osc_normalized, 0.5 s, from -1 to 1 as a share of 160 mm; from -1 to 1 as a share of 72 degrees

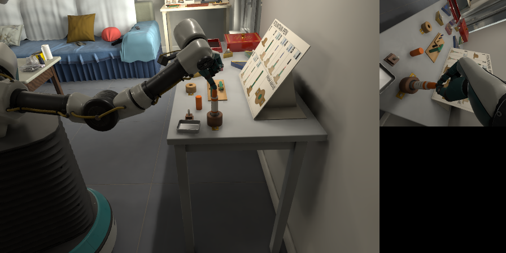R 730 -344 155, 36 -20 -91, 48 88 0, 0, tips 16 37 124, 18 54 126, 6 44 69, -10 40 61, -21 39 56. Base. Camera 330 -1005 506, 34 76 -56, 89 -45 -6

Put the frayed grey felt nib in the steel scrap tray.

[-0.003, 0.005, 0.046, 0.000, 0.000, 0.000, 1.00, 0.001, -0.010, 0.001, -0.004, 0.016, 0.006, 0.000, 0.007, -0.024, 0.001, 0.005, -0.019, -0.002, 0.008, -0.017, 0.000, 0.000, 0.000]
